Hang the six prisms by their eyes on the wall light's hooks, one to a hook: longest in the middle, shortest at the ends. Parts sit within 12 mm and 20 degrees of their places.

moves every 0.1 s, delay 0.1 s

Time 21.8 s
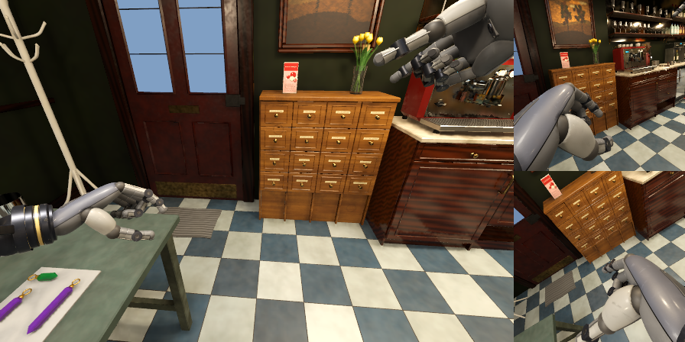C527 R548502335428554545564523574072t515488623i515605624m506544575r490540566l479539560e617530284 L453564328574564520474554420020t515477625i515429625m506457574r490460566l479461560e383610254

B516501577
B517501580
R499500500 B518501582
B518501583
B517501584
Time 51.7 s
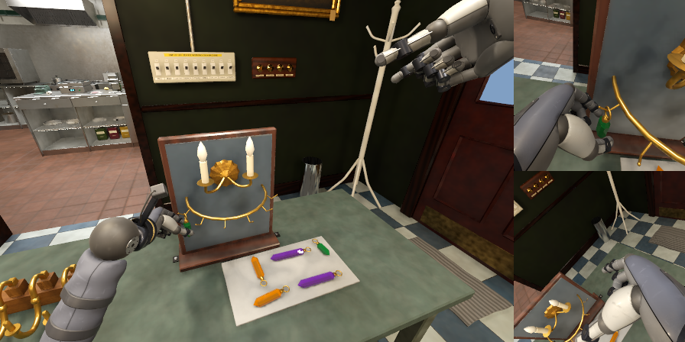C527 R548502335428553545564524573072t515488623i515605624m506544575r490540566l479539560e619530280 L451600364556571544562500421021t515478625i515428625m506456574r490460566l479461560e414623271

R486526516495511510500t500511501i500485501 L476499479500502500500
R484534520493513512500t500511500i500489500 L471496473500504500500
R481541524491516516500t500509500i500489500 L469490465500510499500
R478547527489518519500t500510500i500489500 L470485458500515498500
R478551526488519521500t500510500i500489500 L473482456501517497500
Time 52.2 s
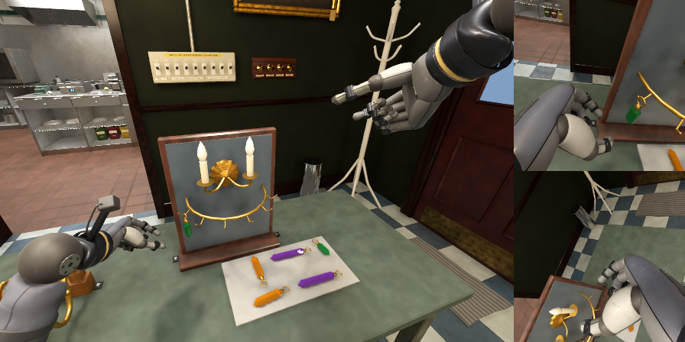C527 R540520346429543556570549551043t515505625i515581626m506544575r490540566l479539560e617534285 L437597349561570538553500415021t515478625i515428625m506456574r490460566l479461560e402623260

R479552524488519523500t500509500i500495500 L477482458501517496500
R481553521487519525500t500509500i500495500e493519514 L483484463501515496500
R483554518486518526500t500509500e495520511 L487486470501512497500
R484553515485517527500t500502499i500493499l500500499 L491490479501508498500
R486552512485517527500t501513497i502483496m500500497r500500497l500500498 L494494486501506498500
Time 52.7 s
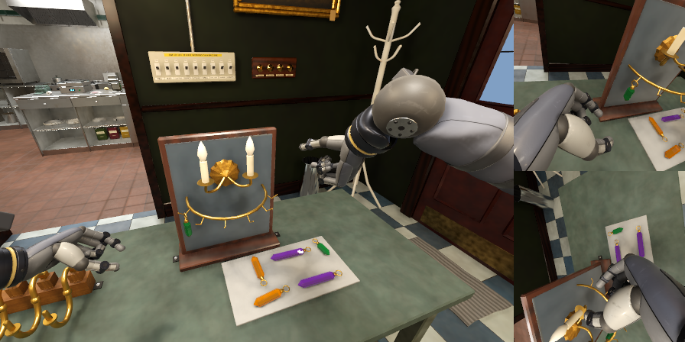C527 R529549359436528572550586512024t515519625i515572626m506544575r490540566l479539560e612544294 L427588328572565522529500404021t515478625i515428625m506456574r490460566l479461560e390621245

R487550509485517527500t500503499i500497499m500500499r500500499l500500499 L497498493
R488548506485516527500t501512498i501493498m500500498r500500498l500500499
R489547504485516527500t499497501i498510502m500500502r500500501l500500501
R489546502484517526500
R488545501483517525500i499508502
